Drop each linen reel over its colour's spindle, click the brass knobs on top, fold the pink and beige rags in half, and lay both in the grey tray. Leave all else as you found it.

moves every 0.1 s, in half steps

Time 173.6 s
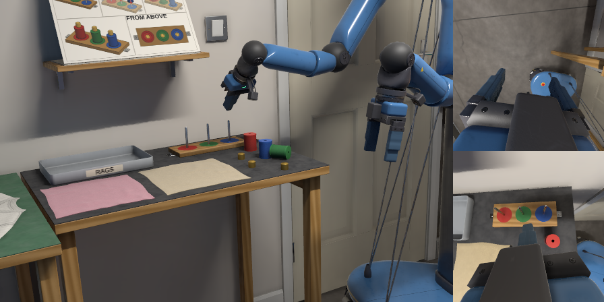C515 R496581699461577551580500560000e586546711 L589593575484599496478500598094e651565630

R521510484500494500540
R543522467500488500540
R560530456500486500540
R567532447500484500540
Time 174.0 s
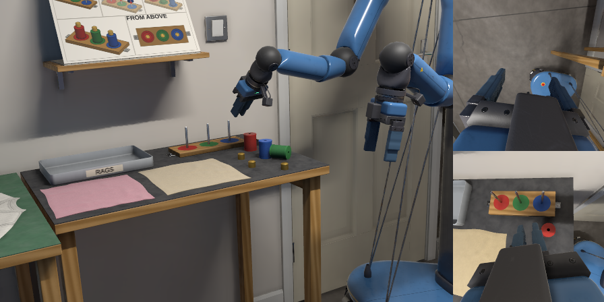C515 R506586691457577547574500567025e593550711 L589593575484599496478500598094e651565630

R570534445500482500540
R569536446500480500532
R567536447500480500500
R565534448500482500500
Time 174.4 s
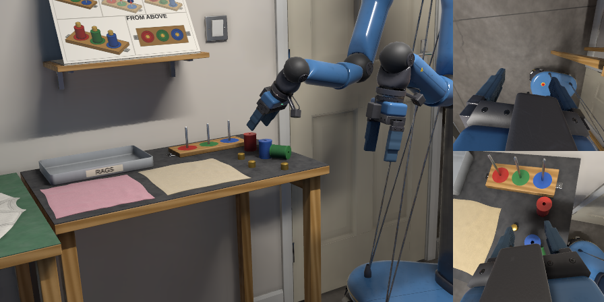C515 R522594679450576541563500578064e605556712 L589593575484599496478500598094e651565630

R556528456500486500500
R540520469499490498500
R521510484
hold
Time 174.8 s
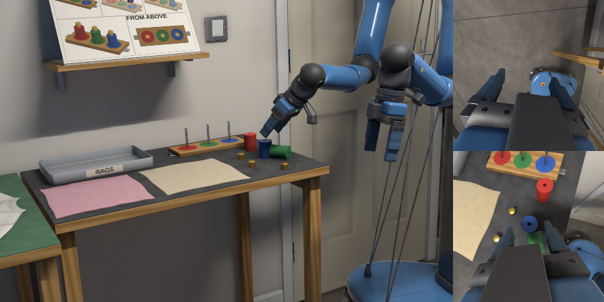C515 R529598673448577537558500581064e610558713 L589593575484599496478500598094e651565630

R500502500500500500500
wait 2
R501498502
hold
R496502502
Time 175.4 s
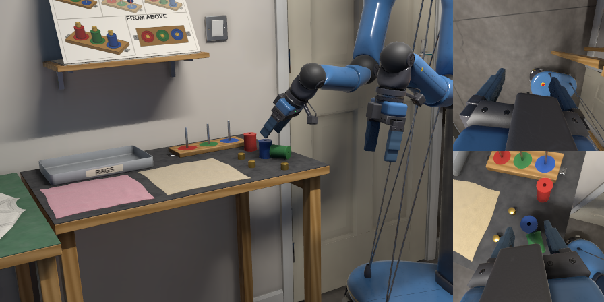C515 R529598673448577537558500581064e610558713 L589593575484599496478500598094e651565630

R487516509
R479532516
R477536517
R478530514
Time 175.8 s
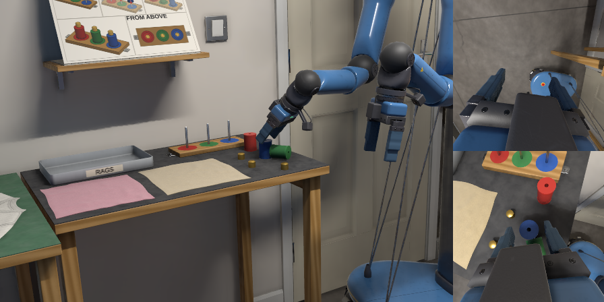C515 R525604676448577537558500581064e609558713 L589593575484599496478500598094e651565630

R489516508
R497504504
hold
hold
R500500500500500500460
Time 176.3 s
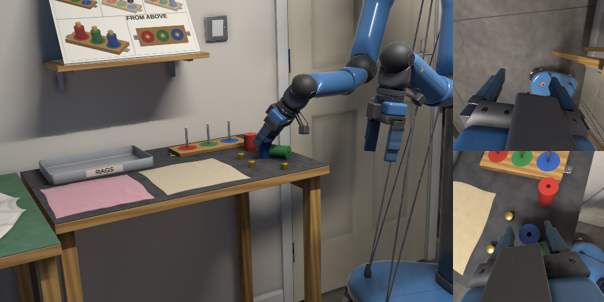C515 R523606677448577537558500581064e608557714 L589593575484599496478500598094e651565630

R500500500500500500460
R500500500500500500460
hold
R500498500500500500460
R500498500500500500460
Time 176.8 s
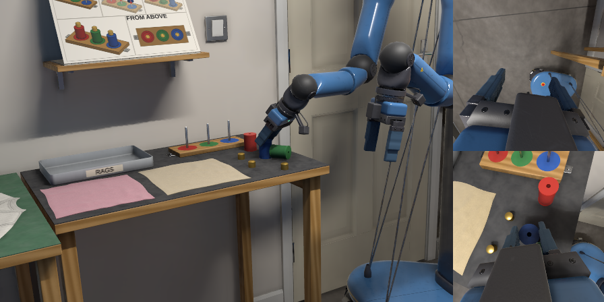C515 R523606677448577537558500581041e608557714 L589593575484599496478500598094e651565630

R500498500500500500490
R500500500500500500490
R500492500500500500490
R499480503
R497474506
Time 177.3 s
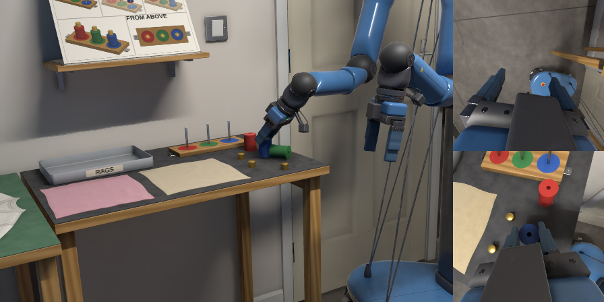C515 R523604677448577537558500581041e608557714 L589593575484599496478500598094e651565630

R493472508500502500500
R491472509501504502500
R488474511501504502500
R485478515501504502500
